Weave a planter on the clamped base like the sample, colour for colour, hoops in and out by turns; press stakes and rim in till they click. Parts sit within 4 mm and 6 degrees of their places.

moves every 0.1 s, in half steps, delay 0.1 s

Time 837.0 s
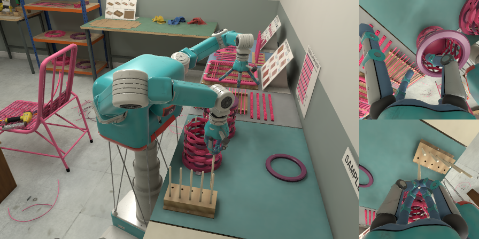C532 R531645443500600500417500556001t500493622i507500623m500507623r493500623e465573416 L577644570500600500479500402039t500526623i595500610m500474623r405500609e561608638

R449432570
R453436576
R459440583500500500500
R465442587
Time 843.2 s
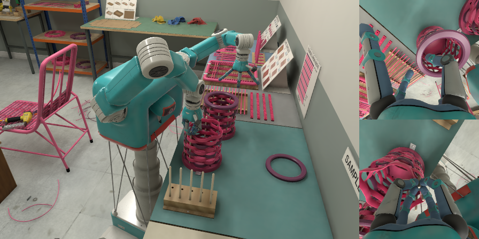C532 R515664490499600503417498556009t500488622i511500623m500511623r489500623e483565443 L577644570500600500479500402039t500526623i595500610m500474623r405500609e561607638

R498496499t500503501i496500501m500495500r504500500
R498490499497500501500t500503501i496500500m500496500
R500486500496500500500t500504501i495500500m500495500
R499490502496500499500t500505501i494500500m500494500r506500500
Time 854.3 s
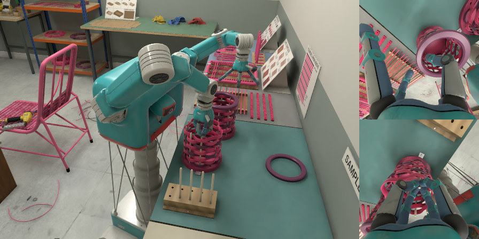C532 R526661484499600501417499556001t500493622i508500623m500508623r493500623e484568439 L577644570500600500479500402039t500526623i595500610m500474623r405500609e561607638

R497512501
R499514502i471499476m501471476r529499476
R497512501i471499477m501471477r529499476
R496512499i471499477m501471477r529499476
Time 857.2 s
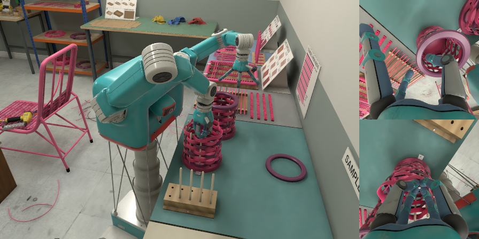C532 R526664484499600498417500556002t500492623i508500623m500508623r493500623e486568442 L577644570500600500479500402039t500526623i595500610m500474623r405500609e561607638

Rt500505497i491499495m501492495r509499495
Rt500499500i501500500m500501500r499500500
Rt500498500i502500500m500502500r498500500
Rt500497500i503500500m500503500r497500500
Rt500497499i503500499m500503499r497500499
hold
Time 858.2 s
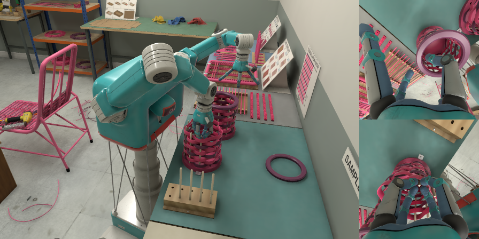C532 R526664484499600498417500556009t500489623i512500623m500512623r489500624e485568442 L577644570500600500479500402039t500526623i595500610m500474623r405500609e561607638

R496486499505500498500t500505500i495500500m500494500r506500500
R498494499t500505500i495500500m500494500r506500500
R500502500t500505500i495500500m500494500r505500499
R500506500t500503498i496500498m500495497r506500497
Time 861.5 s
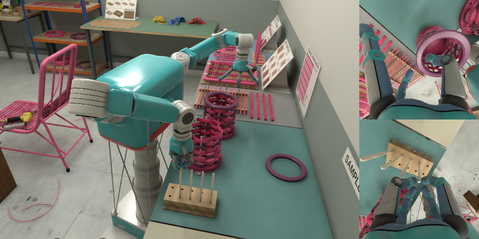C532 R503662435499600500417499556018t500484623i516500623m500516624r485500624e445578405 L577644570500600500479500402039t500526623i595500610m500474623r405500609e561607638

R497522501t500505500m500494500r506500500
R497512501t500505500i494500500
Rt500505499i494500499m500493499r507500499
Rt500505500i494500500m500494500r506500500
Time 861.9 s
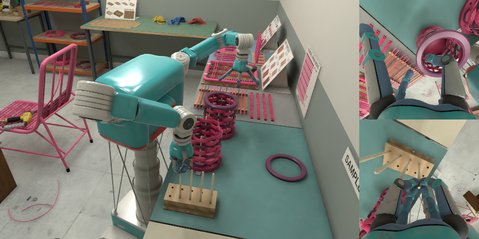C532 R503666435499600500417499556007t500490623i510500624m500510624r490500624e446579405 L576644570500600500479500402039t500526623i595500610m500474623r405500609e561607638

Rt500505500i494500500m500494500r506500500
Rt500507496i488500493m500488493r512500493
Rt500515489i477500483m500476482r523500482
Rt500521483i469500473m500469472r531500472
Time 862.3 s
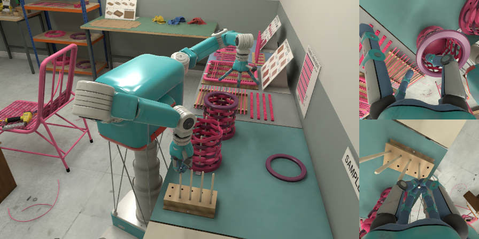C532 R503666435499600500417499556002t500492623i508500624m500508624r492500624e446579405 L576644570500600500479500402039t500526623i595500610m500474623r405500609e561607638

Ri471500475m500471474r530500474
R499498502t500519486i472500476m500471476r529500476
hold
Ri472500477m500472477
R498496499
R498484499
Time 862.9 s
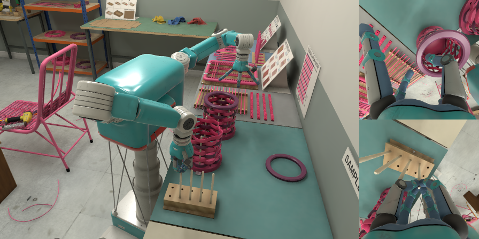C532 R503666435499600500417499556001t500492622i508500622m500507623r493500623e446579405 L577644570500600500479500402039t500526623i595500610m500474623r405500609e561607638

R497468501
R499448502
R500432504
R512422520
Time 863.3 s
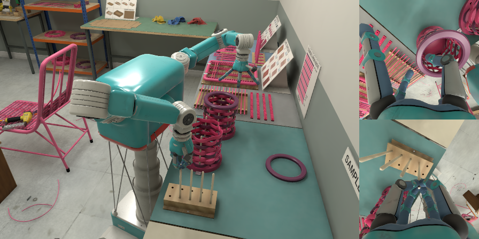C532 R503658435499600500417499556001t500492622i508500622m500507623r493500623e442577406 L576644570500600500479500402039t500526623i595500610m500474623r405500609e561607638

R525420540e516462530
R539424559e537454543
R547428572
R549434578
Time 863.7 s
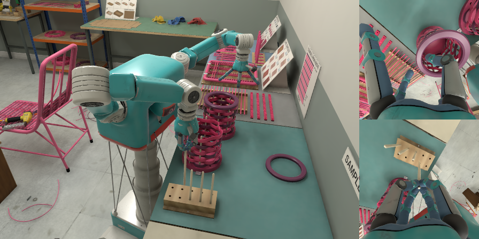C532 R510641444499600500417500556001t500492622i508500622m500507623r493500623e449568414 L576644570500600500479500402039t500526623i595500610m500474623r405500609e561607638

R551438578
R553440579
R554442582
R554446582e556476570
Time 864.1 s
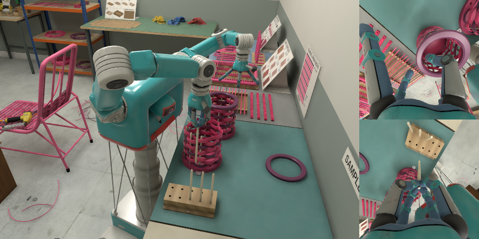C532 R522628461499600500417500556001t500492622i508500622m500507623r493500623e462562427 L577644570500600500479500402039t500526623i595500610m500474623r405500609e561607638

R554452582e555480573
R552458581
R547468572501500498500
R533484552
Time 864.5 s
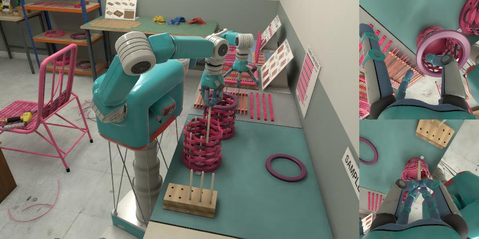C532 R534619479499600500417500556001t500492622i508500622m500507623r493500623e474559442 L577644570500600500479500402039t500526623i595500610m500474623r405500609e561607638

R520500532
R507504514
hold
hold
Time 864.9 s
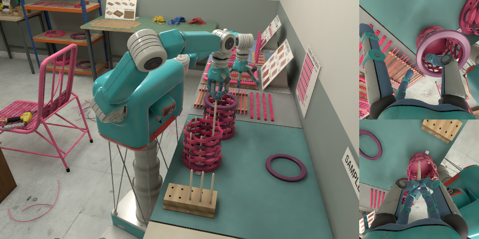C532 R538618485500600500417500556001t500492622i508500622m500507623r493500623e477560446 L577644570500600500479500402039t500526623i595500610m500474623r405500609e561607638

R500502500503500499500
R501510498506500500500
R501516498
R498520499
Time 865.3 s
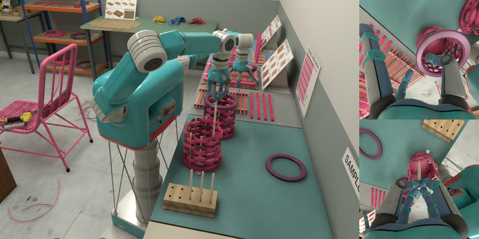C532 R538620485500600503417498556001t500492622i508500622m500507623r493500623e478561444 L577644570500600500479500402039t500526623i595500610m500474623r405500609e561607638

R497522503
R497522503
R497522501
R498526499
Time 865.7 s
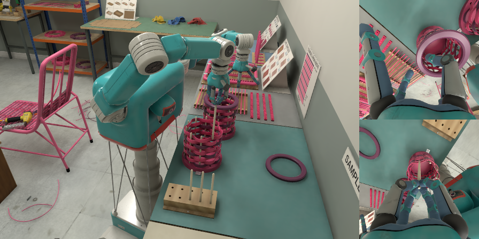C532 R538625485500600503417498556001t500492622i508500622m500507623r493500623e479562443 L576644570500600500479500402039t500526623i595500610m500474623r405500609e561607638

R499532502
R499540502
R499548502
R497554501e513510501
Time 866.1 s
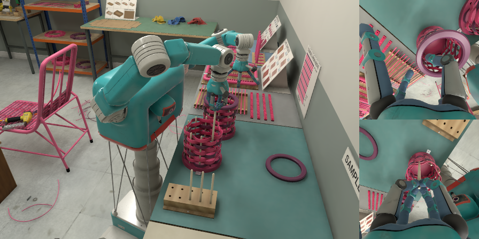C532 R538634485500600503417498556001t500492622i508500622m500507623r493500623e481564442 L577644570500600500479500402039t500526623i595500610m500474623r405500609e561607638

R497560501
R497564501
R498564499
R498560499499500497500
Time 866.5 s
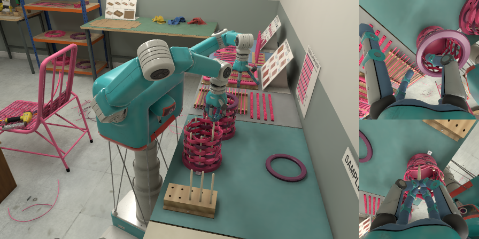C532 R538648485500600503417498556001t500492622i508500622m500507623r493500623e485568442 L576644570500600500479500402039t500526623i595500610m500474623r405500609e561607638

R500552500
R499542502
R497522501
hold
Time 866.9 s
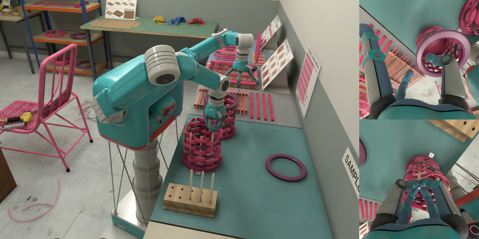C532 R538659485501600502417499556001t500492622i508500622m500507623r493500623e488570443 L577644570500600500479500402039t500526623i595500610m500474623r405500609e561607638

R498498499
hold
hold
R499502502
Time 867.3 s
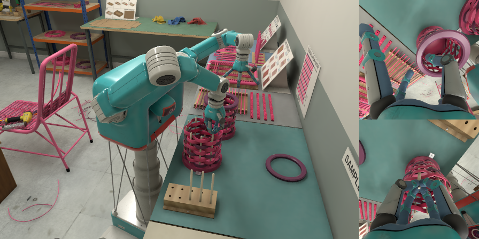C532 R538659485501600502417500556001t500492622i508500622m500507623r493500623e488570443 L577644570500600500479500402039t500526623i595500610m500474623r405500609e561607638

R499508502
R497512501
R497512501
R497514501
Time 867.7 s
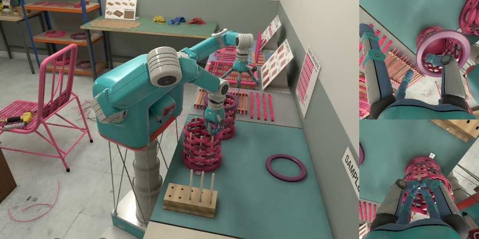C532 R537662485501600502417499556001t500492622i508500622m500507623r493500623e489571443 L577644570500600500479500402039t500526623i595500610m500474623r405500609e561607638

R500516500
R500510500
hold
hold
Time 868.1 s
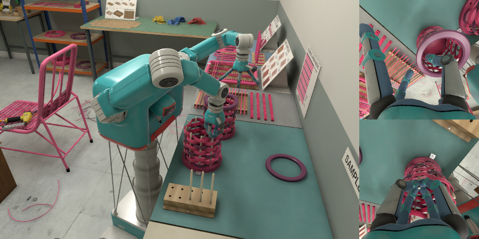C532 R538664485501600502417500556001t500492622i508500622m500507623r493500623e491573443 L576644570500600500479500402039t500526623i595500610m500474623r405500609e561607638

hold
Rt500510494i484500490m500484490r516500489
Rt500501500i499500500m500499500r501500500
Rt500499500i501500500m500501500r499500500
Rt500497500i502500500m500502500r498500500
Rt500497499i503500499m500503499r497500499
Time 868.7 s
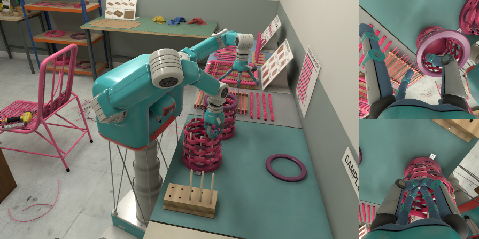C532 R538664485501600502417500556006t500490623i510500623m500510624r491500624e491573443 L577644570500600500479500402039t500526623i595500610m500474623r405500609e561607638

Rm500502499
Rt500499500
Rm500502500r497500500
R497494501499500502500t500503501i497500501m500496501r504500501
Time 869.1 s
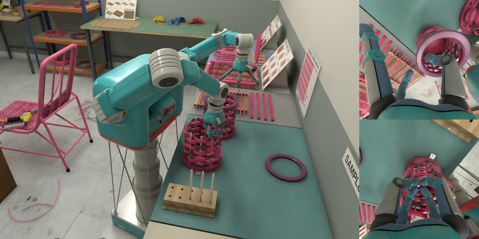C532 R538664485501600502417500556010t500488622i512500622m500511623r488500623e491572443 L577644570500600500479500402039t500526623i595500610m500474623r405500609e561607638

R500486500497500501500
R500486500496500500500t500504500i496500500m500495500r505500500
Rt500505500i494500500m500494499r507500499
Rt500505500i494500500m500494499r506500499
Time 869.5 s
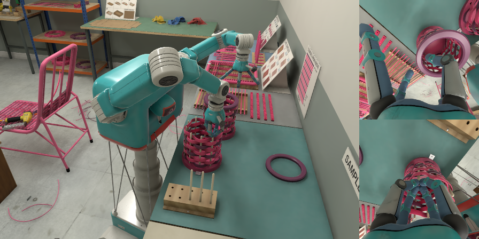C532 R538662485500600500417500556003t500492623i509500624m500508624r492500624e490572444 L576644570500600500479500402039t500526623i595500610m500474623r405500609e561607638

R498504499t500505500
R500510500t500503498i494500497m500494497r506500497
R499514502t500505497i492500495m500492496r508500496
R497518501t500506496i490500494m500489494r511500494
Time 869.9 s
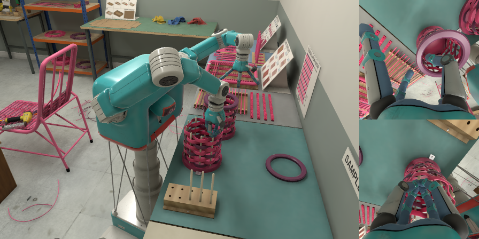C532 R538663485501600500417500556000t500494623i507500624m500506624r494500624e491572445 L576644570500600500479500402039t500526623i595500610m500474623r405500609e561607638

R496520499m500490495
R496520499i491500495
Ri490500495
hold
R497520497
hold
R497514497t500503498i495500497m500495497r505500497
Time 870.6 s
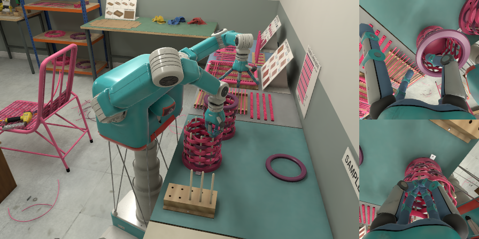C532 R538664485501600500417501556000t500494623i506500624m500506624r494500624e491572445 L576644570500600500479500402039t500526623i595500610m500474623r405500609e561607638

R496504499t500499500i499500500m500499500r501500500
R493486491t500498500i502500500m500502500r498500500
R486466475t500497500i503500500m500503500r497500500
R475454454t500496500i505500500m500504500r497500499
R465460432t500492500i509500500m500509500r491500500e445476450
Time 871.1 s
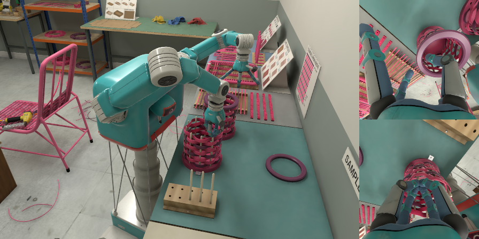C532 R536659481500600500417500556003t500492623i508500624m500508624r492500624e486570440 L577644570500600500479500402039t500526623i595500610m500474623r405500609e561607638

R458472417i507500500r493500500
R456480409
R456488409m500503500
R456492409
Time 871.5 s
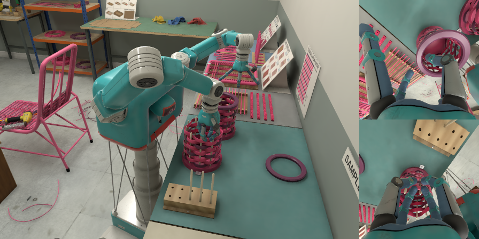C532 R527654463500600500417500556017t500484623i515500623m500515624r485500624e471567426 L577644570500600500479500402039t500526623i595500610m500474623r405500609e561607638

R455498409
R455502409e432512449
R459506415
R463510425
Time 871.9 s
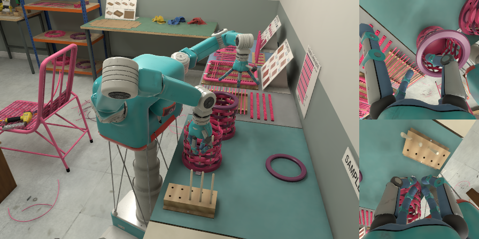C532 R517654443500600501417500556018t500484623i516500624m500516624r485500624e456570414 L576644570500600500479500402039t500526623i595500610m500474623r405500609e561607638

R471516443e459530462
R484518465e479528472
R493512484498500499500e493518484
R497504497
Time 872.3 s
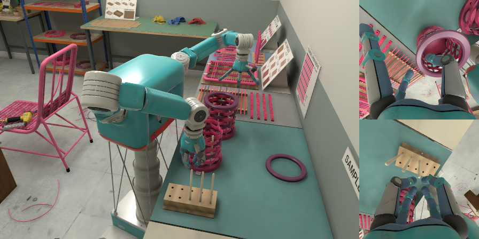C532 R512658433500600501417500556018t500484623i516500624m500516624r485500624e450576408 L576644570500600500479500402039t500526623i595500610m500474623r405500609e561607638

hold
hold
hold
R501508503
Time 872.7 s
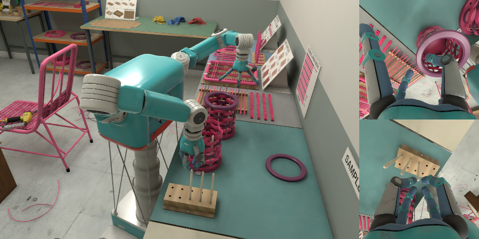C532 R512659432500600500417500556018t500484623i516500624m500516624r485500624e450576408 L577644570500600500479500402039t500526623i595500610m500474623r405500609e561607638

R501518503
R500526500501500503500
R500526500t500504500i495500499m500495499r505500499
R500520500t500505500i494500499m500494499r506500499
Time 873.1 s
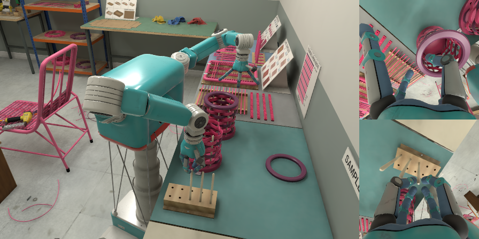C532 R513664433499600500417499556017t500485623i515500623m500515623r485500623e453578407 L577644570500600500479500402039t500526623i595500610m500474623r405500609e561607638

R499512502i494500500m500494500r506500500
Rt500505500i495500500m500495500r505500500
Rt500505500i495500500m500495500r505500500
Rt500505500i494500500m500494500r506500500
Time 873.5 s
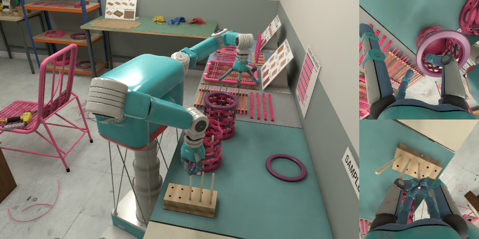C532 R513666433499600500417499556006t500491623i510500624m500510624r491500624e454578407 L577644570500600500479500402039t500526623i595500610m500474623r405500609e561607638

Rt500503498i493500497m500493497r507500497
Rt500511492i482500487m500481487r519500487
Rt500519486i472500477m500472477r528500477
Rt500521485i470500475m500471475r530500474
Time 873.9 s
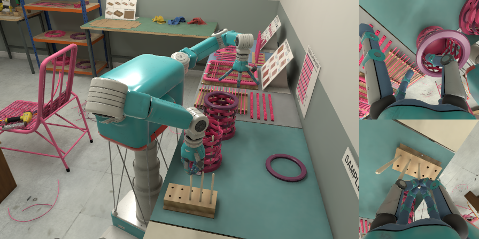C532 R513666433499600500417499556002t500492622i508500623m500507623r493500623e454578407 L577644570500600500479500402039t500526623i595500610m500474623r405500609e561607638

Rt500520486m500472477r529500476
hold
hold
R498484499
R498468499
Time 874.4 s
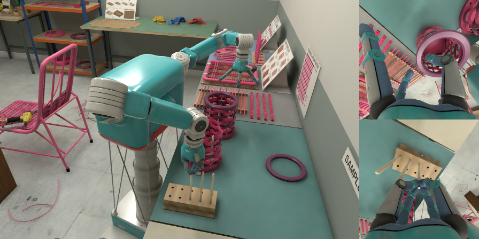C532 R513665433499600500417499556001t500492622i508500623m500507623r493500623e454578407 L577644570500600500479500402039t500526623i595500610m500474623r405500609e561607638

R497448501
R500432504
R513420511
R525414523e506468528
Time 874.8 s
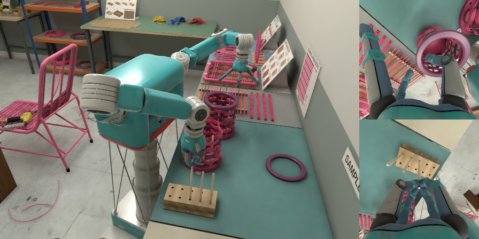C532 R514651433499600500417499556001t500492622i508500623m500507623r493500623e450575409 L576644570500600500479500402039t500526623i595500610m500474623r405500609e561607638

R541418542
R552424557
R558434566
R557442572
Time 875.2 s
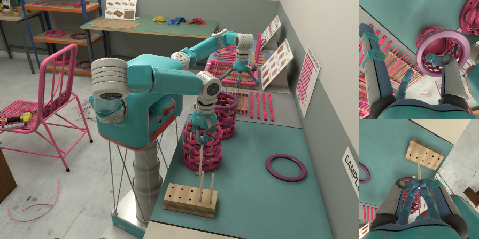C532 R525635444499600500417499556001t500492622i508500623m500507623r493500623e459568418 L577644570500600500479500402039t500526623i595500610m500474623r405500609e561607638

R556446580
R552450585e558478566
R548454590e554480571
R545458593
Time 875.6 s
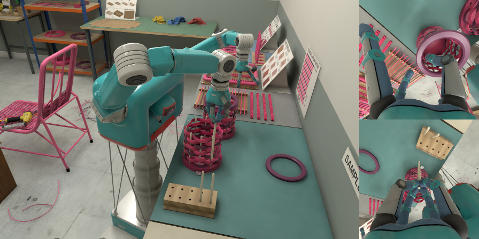C532 R537625463499600500417499556001t500492622i508500623m500507623r493500623e472563433 L577644570500600500479500402039t500526623i595500610m500474623r405500609e561607638

R540462595
R534466598
R527474595
R519482587
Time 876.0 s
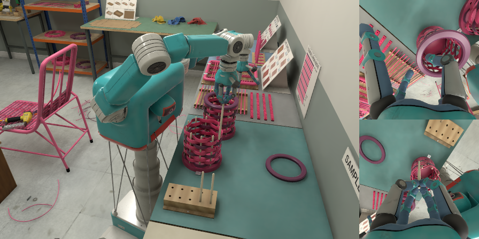C532 R545618483499600500417499556001t500492622i508500623m500507623r493500623e482562448 L577644570500600500479500402039t500526623i595500610m500474623r405500609e561607638

R512496563
R505506536
R500504517501500498500
R498500506
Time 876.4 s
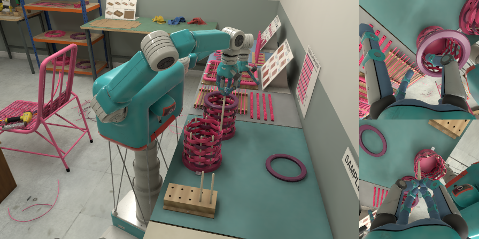C532 R547618493500600500417500556001t500492622i508500623m500507623r493500623e485563455 L577644570500600500479500402039t500526623i595500610m500474623r405500609e561607638

hold
hold
R498504499
R496510500502500501500
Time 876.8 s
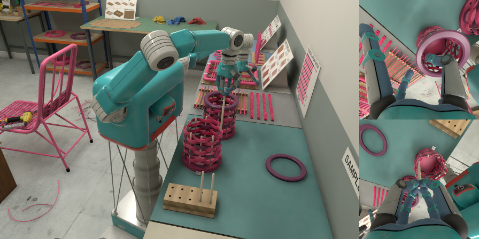C532 R547619493500600500417500556001t500492622i508500623m500507623r493500623e485563455 L577644570500600500479500402039t500526623i595500610m500474623r405500609e561607638

R496514500
R497518501
R500522500
R503522499
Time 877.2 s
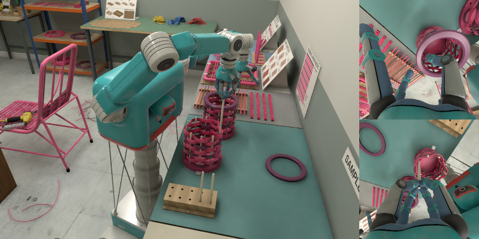C532 R547623493500600501417499556001t500492622i508500623m500507623r493500623e486564453 L577644570500600500479500402039t500526623i595500610m500474623r405500609e561607638

R501522498e503502499
R498526499501500498500e500500500
R497532503
R497538503
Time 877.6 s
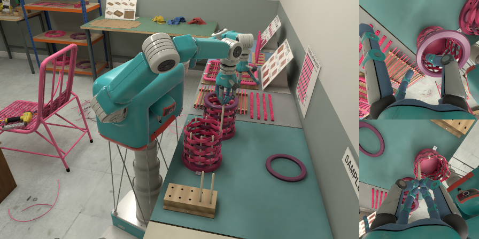C532 R547630493500600501417500556001t500492622i508500623m500507623r493500623e487565453 L576644570500600500479500402039t500526623i595500610m500474623r405500609e561607638

R498548499
R500556500
R499562502
R497564501
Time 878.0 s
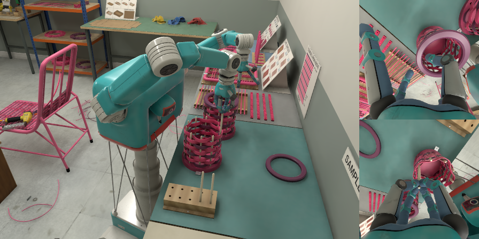C532 R547642493500600501417500556001t500492622i508500623m500507623r493500623e490568452 L577644570500600500479500402039t500526623i595500610m500474623r405500609e561607638

R497562501
R498560499
R498552499i471499477r529499476
R499542502i471499477r529499476
